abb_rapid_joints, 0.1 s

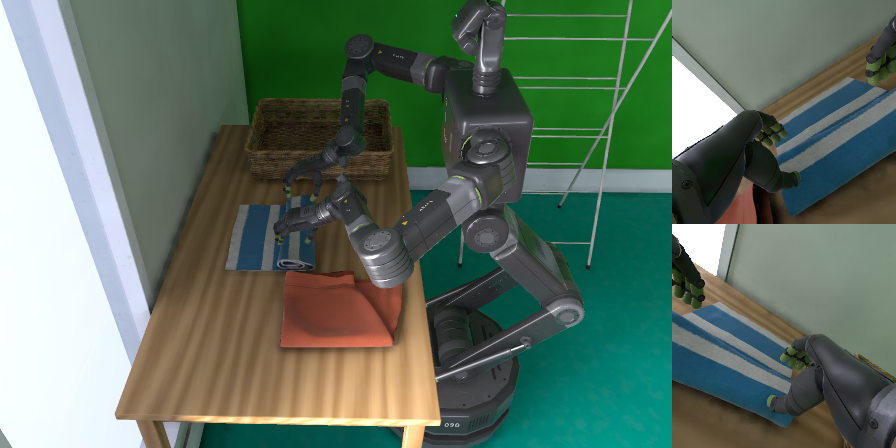R joints 97 36 -125 120 15 -62 117, 484 -93 83, 24 16 -96, 97 4 25, 58, tips 15 10 125, 21 83 126, 4 83 126, -12 84 122, -27 85 109. L joints 75 43 -98 119 15 -67 95, 486 101 83, 23 -15 -96, -97 3 -24, 56, tips 15 -11 124, 21 -82 125, 4 -83 126, -13 -83 122, -28 -84 110. Torso joints 272. Base. Camera 346 1301 1080, 2 -78 -62, -100 -2 0
T_ROB_R: MoveAbsJ [96.7,35.8,-124.5,119.6,15.2,-62.2,117.4], vmax, fine, tool0;
T_ROB_R: g_MoveTo 57.7;
T_ROB_R: Set_thumb [14.5,10.4,124.6];
T_ROB_R: Set_index [20.9,83.2,125.5];
T_ROB_R: Set_middle [3.6,83.1,125.5];
T_ROB_R: Set_ring [-12.4,83.7,121.6];
T_ROB_R: Set_little [-27.3,85.3,109.5];
T_ROB_L: MoveAbsJ [74.8,43.5,-97.8,119.4,15.3,-66.9,95.3], vmax, fine, tool0;
T_ROB_L: g_MoveTo 56.0;
T_ROB_L: Set_thumb [14.6,-11.2,124.5];
T_ROB_L: Set_index [21.0,-81.9,125.4];
T_ROB_L: Set_middle [3.7,-82.5,125.5];
T_ROB_L: Set_ring [-12.8,-82.9,121.7];
T_ROB_L: Set_little [-27.8,-84.4,109.5];
Set_torso [271.8];
Set_base [0.0,0.0,0.0];

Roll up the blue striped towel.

T_ROB_R: MoveAbsJ [94.0,35.6,-124.6,119.7,11.7,-64.3,119.0], vmax, fine, tool0;
T_ROB_R: g_MoveTo 52.7;
T_ROB_R: Set_thumb [14.5,12.4,124.5];
T_ROB_R: Set_index [21.0,81.2,125.5];
T_ROB_R: Set_middle [3.6,81.2,125.6];
T_ROB_R: Set_ring [-12.4,81.7,121.6];
T_ROB_R: Set_little [-27.3,84.3,109.5];
T_ROB_L: MoveAbsJ [73.2,43.6,-98.0,119.1,13.4,-66.1,96.2], vmax, fine, tool0;
T_ROB_L: g_MoveTo 50.7;
T_ROB_L: Set_thumb [14.6,-13.2,124.5];
T_ROB_L: Set_index [21.0,-79.9,125.4];
T_ROB_L: Set_middle [3.7,-80.5,125.5];
T_ROB_L: Set_ring [-12.8,-80.9,121.7];
T_ROB_L: Set_little [-27.9,-83.5,109.5];
